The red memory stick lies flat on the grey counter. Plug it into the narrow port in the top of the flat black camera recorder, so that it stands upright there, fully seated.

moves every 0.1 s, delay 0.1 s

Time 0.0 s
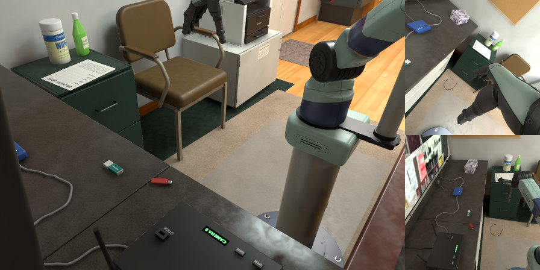C536 R501567458494600496418498557096t515488623i521606624m504606625r487607622l472604602e615520406

hold
Rm500498500
Ri498500500m500481499r500489501l500498501
Ri496500500m500456485r500458494l502476507
Ri495500500m502444462r502436467l506446496
Rm502458456r503448447l507438468
Ri498500500m502481468r502475456l504461454
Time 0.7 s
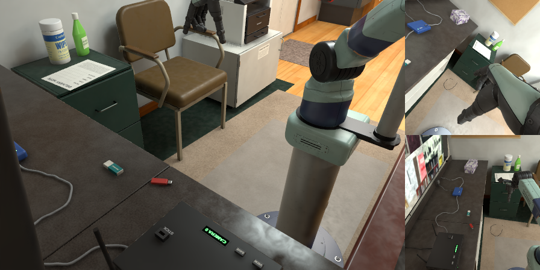C536 R501567458494600496418498557076t515488623i517605624m505553600r488551604l476564606e615520406

Rl502488462
Rm500499493
Rm500500495r500501495l501501494
Rl500500498
R501500501500499499500
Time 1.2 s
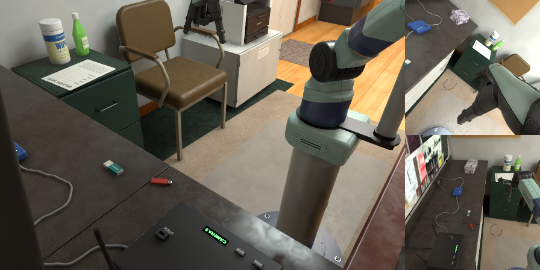C536 R501567458494600496418498557072t515488623i516605624m506544575r490540568l479539560e615520406

R502501503500498498500
R503501505501497496500
R504501507501495494500
R506501510502494492500
R508502513502492490500
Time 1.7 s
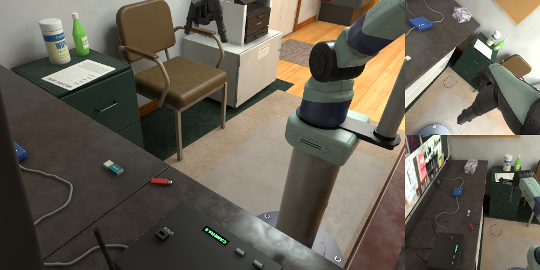C536 R502567459499600496416501554072t515488623i516605624m506544574r490540566l478539560e614518408

R509503516502490488500
R510503518502488486500e493477531
R510500518501486486500e494474537
R506494513499483489500e497473543
R499486504495481493500e499473548
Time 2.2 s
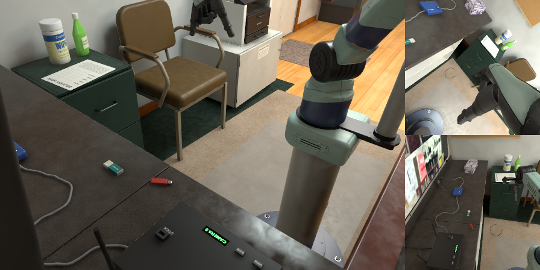C536 R506568465515599500410514541072t515488623i516605624m506544574r490540566l478539560e612511417

R491477495491478498500e501474553
R484471488488477501500e500475559
R480468485485475503500e496476563
R477469486484475504500e490478566
R475472488484474504500e483481568
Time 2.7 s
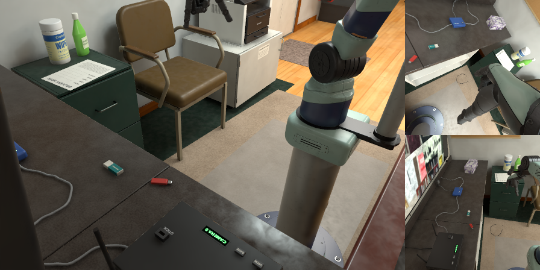C536 R503560463518598494403519515072t515488623i516605624m506544574r490540566l478539560e612501437

R472476489484474503500e476484569
R469482490484474503500e467488568
R465488490484474502500
R462496490485474502500
R459504489485474502500e443502555
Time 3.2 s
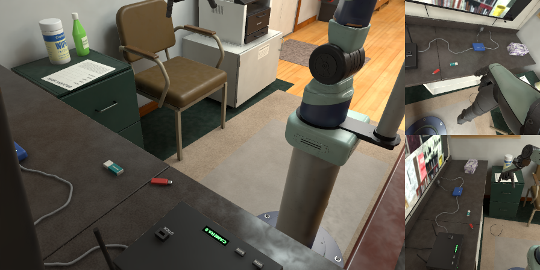C536 R491551458519596479404514474072t515488623i516605624m506544574r490540566l478539560e603495463

R457512487486475501500e437507548
R455521484487475501500e431512539
R453530479489476500500e427518531
R454539475490476500500e424522522
R455546470491477500500e423527513
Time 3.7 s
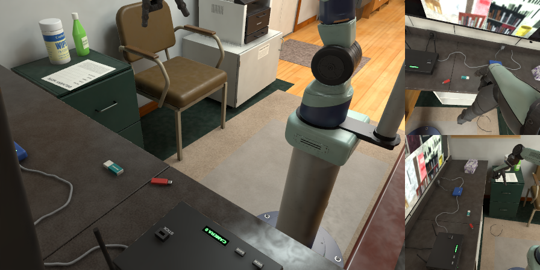C536 R475556452527591470419506442072t515488623i516605624m506544574r490540566l478539560e579497481

R458553466492478499500e424531503
R462558461494478499500e426534495
R466563458495479499500e429537487
R471566454496479499500e434539480
R476568453497480500500e439541474
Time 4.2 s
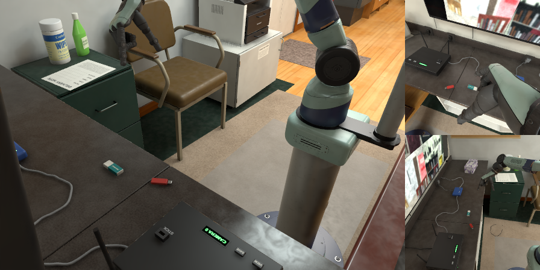C536 R460576438538588472439501421072t515488623i516605624m506544574r490540566l478539560e550509483

R482568451498480500500e445542469
R487567452499481500500e451542466
R492566453499482500500e457541464
R496563455500483500500e463540464
R500559457500484500500e469538464
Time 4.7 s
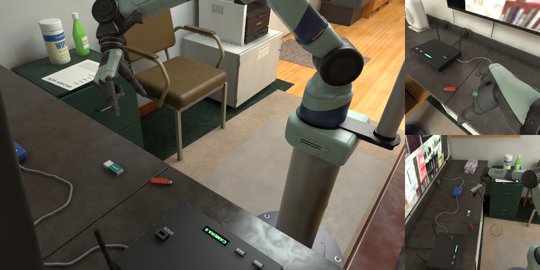C536 R454599422544587479459499409072t515488623i516605624m506544574r490540566l478539560e529525472

R502555460501485500500e474536465
R505550464501486500500e479533467
R506544468501488500500e484529470
R507538473500490500500e488525474
R506531478500492500500e491521479
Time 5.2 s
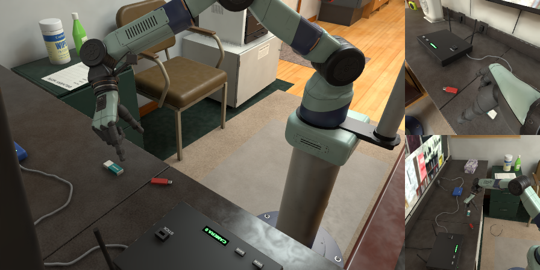C536 R455620408548587489478500402072t515488623i516605624m506544574r490540566l478539560e519538458

R506525483500493500500e493516483
R504517488500495501500
R503511492
hold
hold
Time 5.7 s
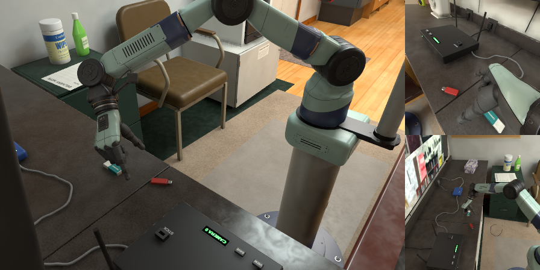C536 R457630401548588494487500401072t515488623i516605624m506544574r490540566l478539560e516545452

hold
R500500500
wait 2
R501501500t500510501i500490501
R503502500t500512501i500489501
R506505499t500513501i500487501
R509507498500499500500t500510497i499487490
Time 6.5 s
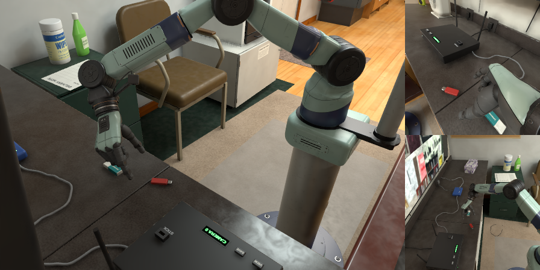C536 R458630401548588494487500401056t515498624i516595625m506544574r490540566l478539560e516545452

R512508498t500511491i500486486
R514509498t501513483i501489484
R514509498t501510485i502491490
R514510498500499500500t501511490i501495496
R514511497t500503497i500497499
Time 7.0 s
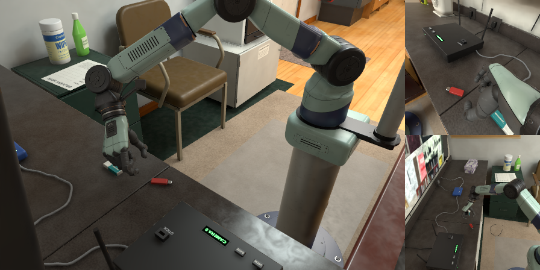C536 R462634400548588494488500401029t517516608i517576608m506544574r490540566l478539560e517543452

R514511498t500504499i500497500
R514511498i500497499r500500499
R514510498t500509498i501490497m500500498r500500497l501500498
R514510498500499500500t500502499i500497499m501500500r500500499l501500500
R514510498t501509497i502491497m500500498r500500498l500500498
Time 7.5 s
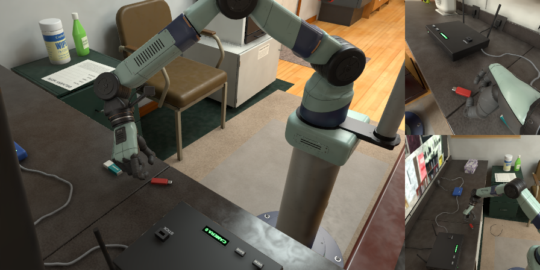C536 R467638399548588494489500401017t516524606i517568606m506544573r490540565l479539559e518541452

R514510498t500498501i499504502m500500501r500500501l500500501
R513510498r500500501
R510508498t500495502
R508506499
Ri500501500
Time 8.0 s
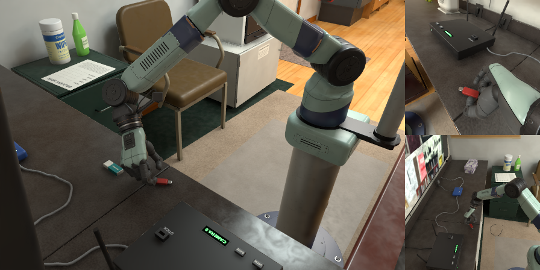C536 R472641399548588495490500401019t517523606i517571608m506543574r490540566l479539559e519540452

hold
hold
hold
R500503499
R501506499
R501509499
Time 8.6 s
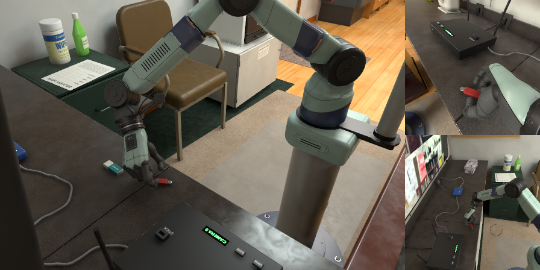C536 R473642399548588495490500401020t517522607i517572608m506544574r490540566l479539559e519539452

R501511499
R501511499
R500510499
R500507499
hold
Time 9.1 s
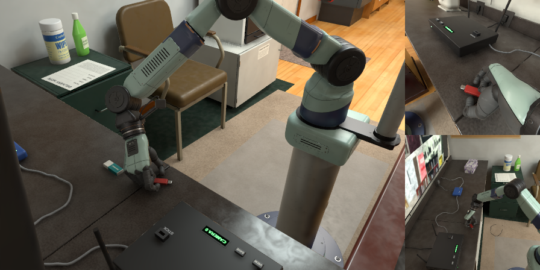C536 R473646398548588495490500401020t517522607i517572608m506544574r490540566l479539559e518541451

hold
hold
R500501500
R500502500
hold
Rt499500500
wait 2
Rt500505500i501495500
hold
Ri500495500
Ri500495500
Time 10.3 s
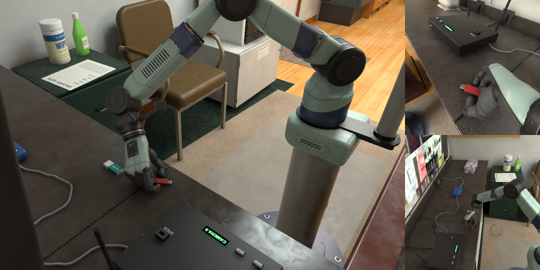C536 R473647398548588495490500401016t518525606i518568608m506543574r490540566l479539559e517542451

Ri500495500
Rt499497500i500495500
Ri501495500
Ri501495500
Ri501495500
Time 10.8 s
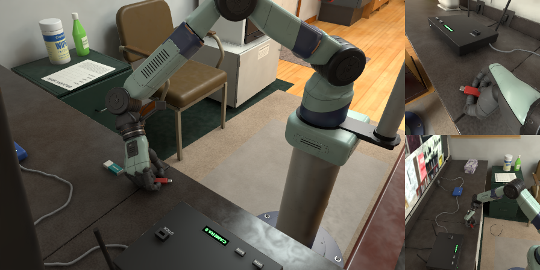C536 R473647398548588495490500401012t517525606i518562608m506543574r490540566l479539559e517542451

Ri500495500
Ri500499499
Rt500504499i500497497m500500499r500500499l500500499
Rt500509498i501493496m500500497r500500497l501500497
Rt501511497i502491495
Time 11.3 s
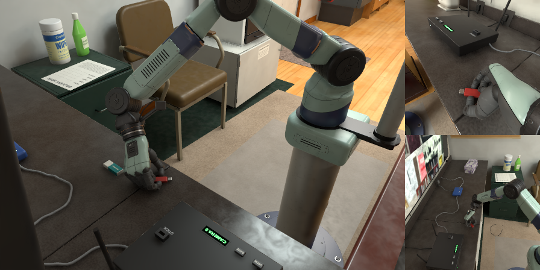C536 R473647398548588495490500401011t517524606i518558607m506543573r490540566l479539559e517542451

Rt500509497m500500497r500500497
Ri502489494m500500497r500500497l501501498
Rm500500497l501500498
Rm500500497r500500497l500500498
Rt498506495m500500497r500500497l500500498
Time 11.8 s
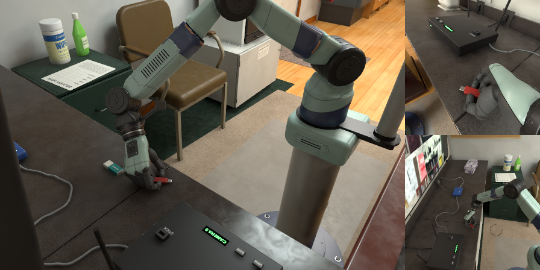C536 R473647398548588495490499401007t519529607i518559608m506543569r490540562l479540556e517542451

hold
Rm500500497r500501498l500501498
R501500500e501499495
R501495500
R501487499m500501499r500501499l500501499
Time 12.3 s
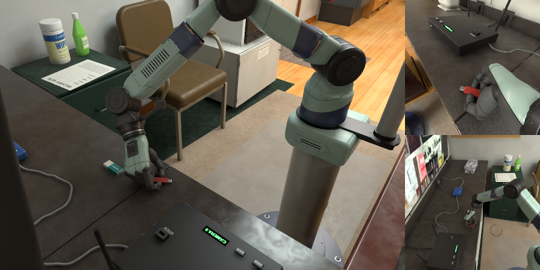C536 R473646398548588495490500401007t519529607i518560608m506544564r490540558l479540552e517542451

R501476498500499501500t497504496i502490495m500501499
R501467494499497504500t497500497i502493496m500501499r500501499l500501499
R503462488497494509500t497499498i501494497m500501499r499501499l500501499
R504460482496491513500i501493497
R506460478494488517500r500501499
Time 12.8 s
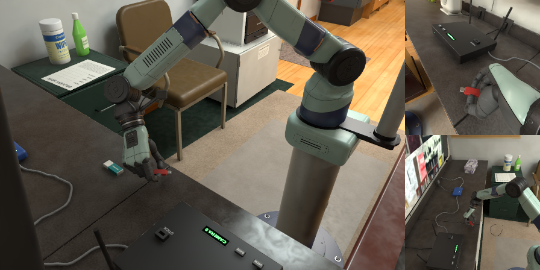C536 R474637396544590495493498400009t517528606i518559608m506545563r490542557l478542551e521537451

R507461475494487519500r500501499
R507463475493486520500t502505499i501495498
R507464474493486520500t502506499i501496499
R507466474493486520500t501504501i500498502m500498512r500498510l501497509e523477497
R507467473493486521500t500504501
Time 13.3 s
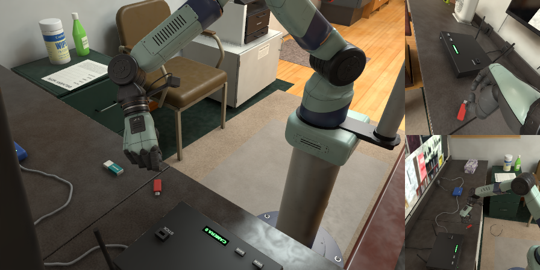C536 R475623387521597493512490401000t518533605i520551605m506545563r490543556l478542551e530526451

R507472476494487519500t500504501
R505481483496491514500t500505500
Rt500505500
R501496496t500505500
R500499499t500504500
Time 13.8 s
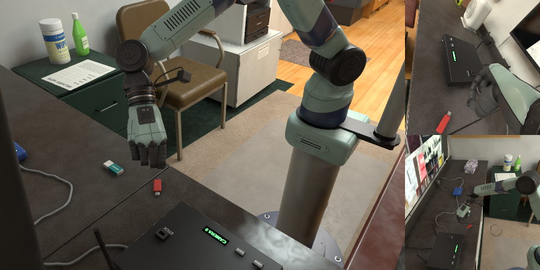C536 R477614379503599488527488405000t517538606i519551608m506543574r490541566l479539560e537519450

Rt500500499
R500501501t500500499i500498499
R499504507498502499500t500496500i499503500
R497508515495504499500t500490501i499513500
R495514527491507498500t500485501i498519500
R493520537488510497500
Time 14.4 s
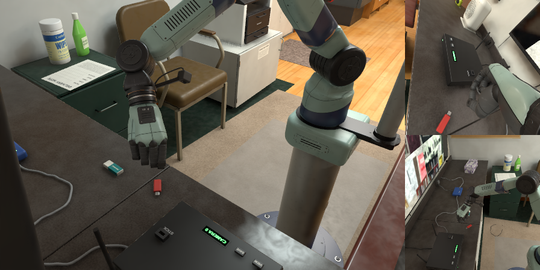C536 R476615381503599486526486404000t517536607i519555608m506543574r490541566l479539560e536519451

R492524543486511496500t500491501i499509499
R491525545485512496500t499496499
R492522540486510496500t500498499
R493518533489511496500t500500499
R496512521494518493500e499501517
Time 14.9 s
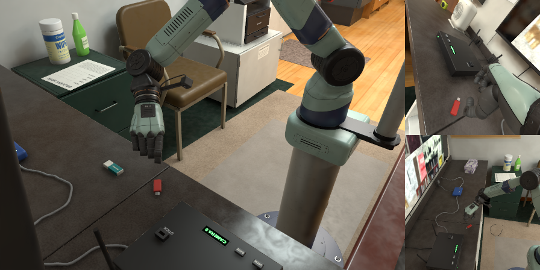C536 R473623395504595469512469406020t517522607i517572607m506543574r490541566l479539560e531522465

R498506511498528490500e510490508
R500502504501540485500e521481502
R500500502502548481500e527475499
R500500501502553479500e530474495
R501501501503556478500
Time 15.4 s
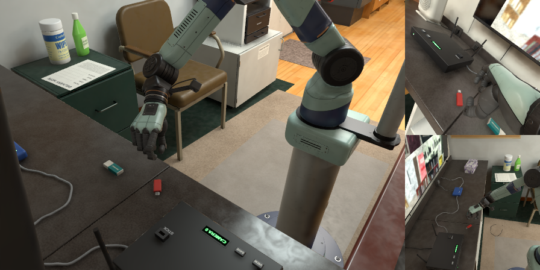C536 R472626399505593463473466410020t517523606i517572607m506543574r490541566l479539560e534519469

R501501501503557478500
R501501501503556478500
R502500501503552479500
R502500501503546482500
R501502505501534486500
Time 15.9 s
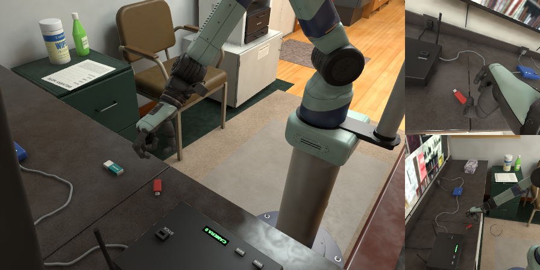C536 R472626400505593463417483447020t517523606i517572607m506543574r490541566l479539560e545511465

R499505510498522491500
R496511520494513494500
R495515526492509495500
R494516528492507496500
R495513523493506497500
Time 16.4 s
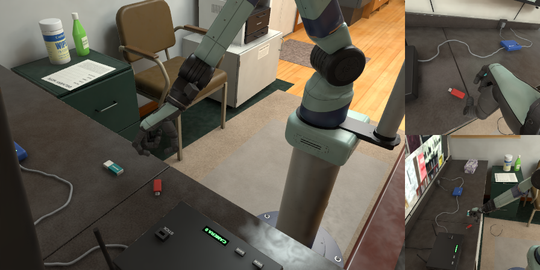C536 R472628404505591458401498483020t517523606i517572607m506543574r490541566l479539560e548509461

R497508515
R499504508497502499500
hold
hold
hold
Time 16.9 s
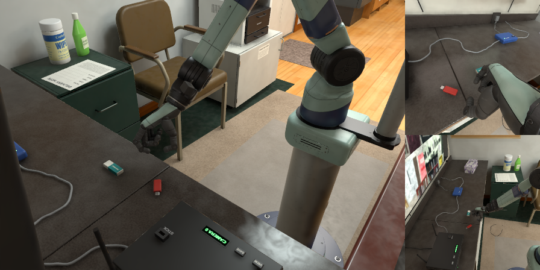C536 R470632410505588452401500489020t517523606i517572607m506543574r490541566l479539560e546510462

R500504495
R500508489
R501515478
R502521470
R502525463
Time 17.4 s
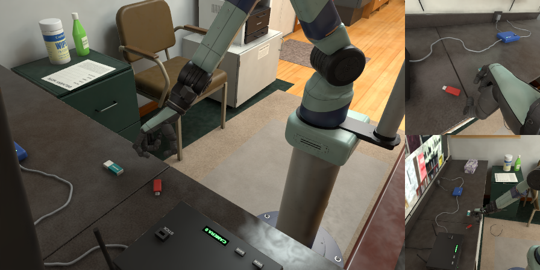C536 R471634407506587452401500489020t517523606i517572607m506543574r490541566l479539560e545511460

R502527461
R501523466
R502518475
R501510485
R501505492
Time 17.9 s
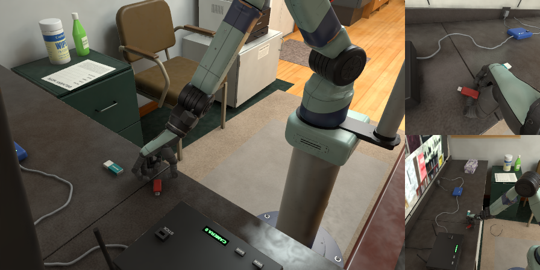C536 R471643394506587452401500489020t517523606i517572607m506543574r490541566l479539560e541517444

hold
hold
hold
R500502500
R500504500
R500506501
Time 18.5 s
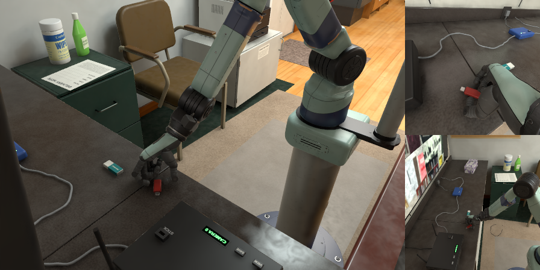C536 R472644393506587452401500489020t517523606i517572607m506543574r490541566l479539560e541518442

R500507501
R500507501e495504498
R500507500e496504498
R500505500e497503499
Re498502499
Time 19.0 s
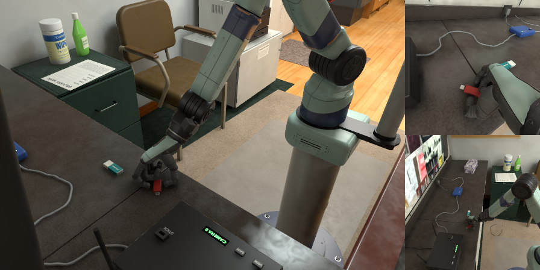C536 R471646393506587452401500489020t517523606i517572607m506543574r490541566l479539560e540520441

hold
hold
Rt500505500i500495500
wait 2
Ri501495500
hold
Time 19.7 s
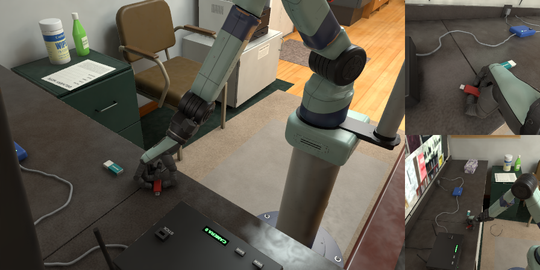C536 R471647393506587452401500489013t517527606i517567607m506543574r490541566l479539560e539520440

Rt499497500i500495500
Ri500495500
hold
Rt500501500i500499500
Rt501506499i501497498m500501498r500500498l500500498
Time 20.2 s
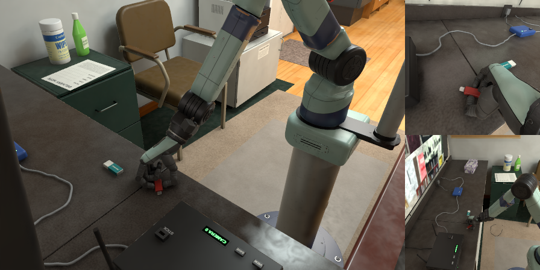C536 R471647393505587452401500489011t517525606i518561608m506543574r490541566l479539560e539520440

Rt501510497i501493496m500500497r500500497
Rt501512496i502491495m500500497l501500497
Rt500506498i501494497m500500497r500500497l501501497
Rt500507497i501493496m500500497r500500497
Rt500507497i501491496m500500497l501500498
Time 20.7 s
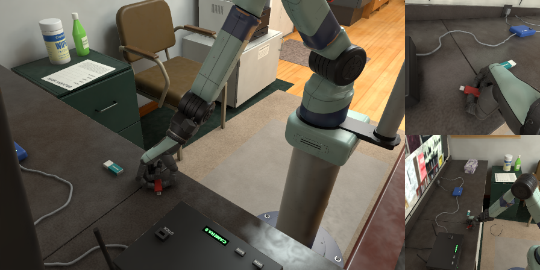C536 R471647393506587452401500489007t518530606i518561607m506544570r490541562l479540556e539520440

Rt500508496i502490495m500500497r500500497l500500498
Rm500500497l500500498
Rm500500497r500501497l500500498
Rm500500497l500501498
R500498500
R500493500m500501498r500501498
R500484499
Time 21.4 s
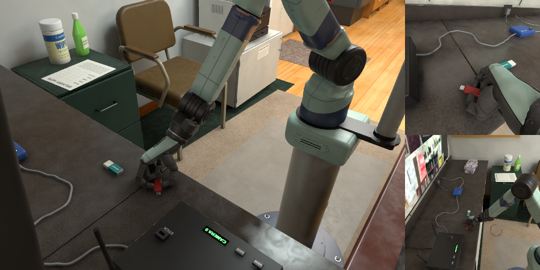C536 R471647393505587452401500489007t519531607i518561607m506544564r490541557l479541552e539520440

R501473497500500501500t499504497i501492496m500501499l500501499
R502464492499500504500t498501498i500495498r499501499
R505456483498499509500
R507451474498498513500e541479483
R509449466497497517500e548482472
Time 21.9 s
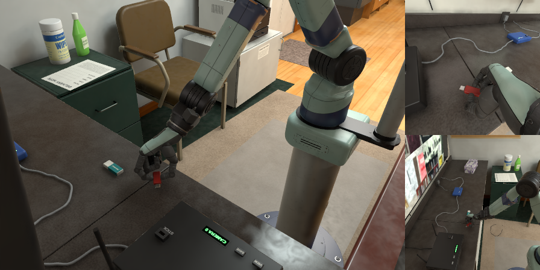C536 R472637391503587451401497489008t518530606i518561608m506545563r490543556l478542551e546515442

R511449462497497519500e555486461
R512450458497496521500e561493450
R511453458498497521500t500503498i501494497e561499447
R510462462499497520500t500504498i501493496e560508444
R509469466499498518500t500505498i502492496e562520436
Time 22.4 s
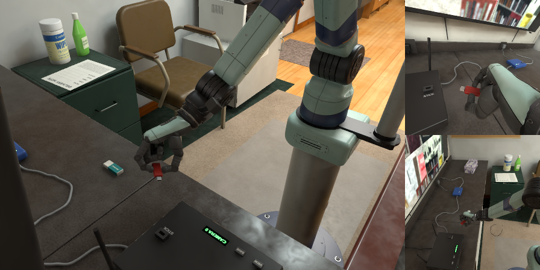C536 R475618377485584448405473485008t517530606i518561608m506545563r490543556l478542551e566510428

R508475469499498516500t500506497i502490495e565533429
R508478471499498515500t500507496i502489494e567544426
R507481476501493516500e556548435
R505487483506482520500e529544450
R502493491512469526500e498535467
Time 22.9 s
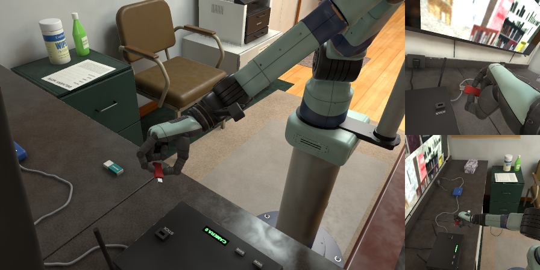C536 R478608366469579447413454482007t518531606i518561608m506545563r490543556l478542551e589520404

R500498496518457531500e471529479
R500500499522450535500
R500502501524446537500
R501503502524445538500
R501503503524444537500e453536488
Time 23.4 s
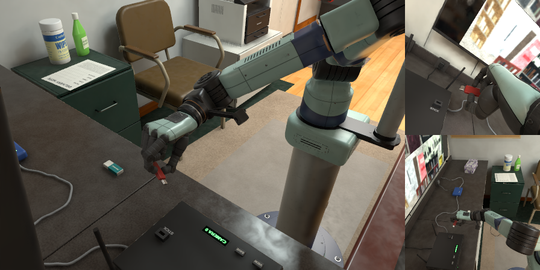C536 R478605363465577447458436435007t518531607i518561608m506545563r490543556l478542551e583533394

R500503503525444537500e457537490
R500503503525444537500e462537491
R499503503524445536500e467535492
R499503503522449534500e474532493
R500501499519459529500e484525493
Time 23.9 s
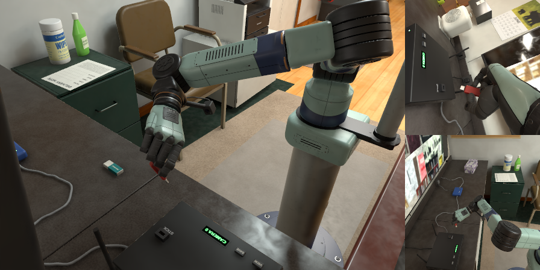C536 R478606363465577447535458416007t518531607i518561608m506545563r490543556l478542551e569546389

R502498492513473522500e499516493
R505494481508485519500
R508491469504493519500t499506496i502490495
R510490463502497520500t499502498i502493497r500501500
R510491464502499518500t499501498i501495497e537508486
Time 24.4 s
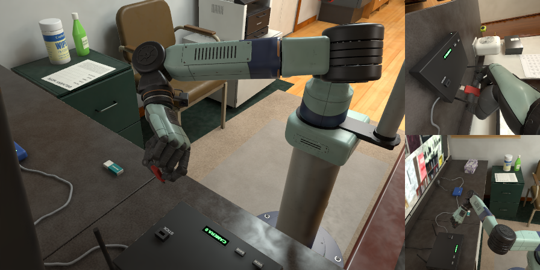C536 R479605360462575446577494436007t518531607i518561608m506545563r490543556l478542551e569552386

R507493472501499514500e529512487
R504496483e518512490
R502498492i501495498
R501499497500500502500
hold
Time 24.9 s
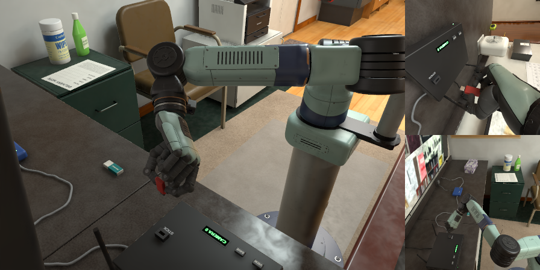C536 R481602349449567447578510438008t517530606i518561607m506545563r490543556l478542551e579555382

hold
hold
R499506499
R498512498
R497525496499500499500
